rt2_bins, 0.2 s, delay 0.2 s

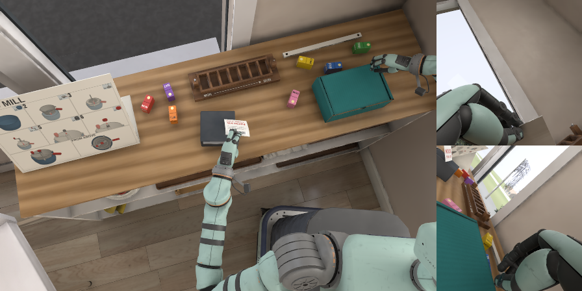R 651 -70 133, 14 31 -94, 38 86 34, 3, tips 12 32 105, 18 47 105, 4 47 105. L 375 383 170, 80 -26 -54, -58 -11 -81, 0, tips 13 -33 104, 19 -40 105, 4 -43 105. Base. Camera 87 424 1172, 24 2 -97, 7 -100 0

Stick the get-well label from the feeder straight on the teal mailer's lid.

0 128 128 128 128 128 128 247 128 128 128 128 128 128 128 128 128 144 96 128 121 151 136 255 128 128 128 128 128 128 128 128 128 128 128 128
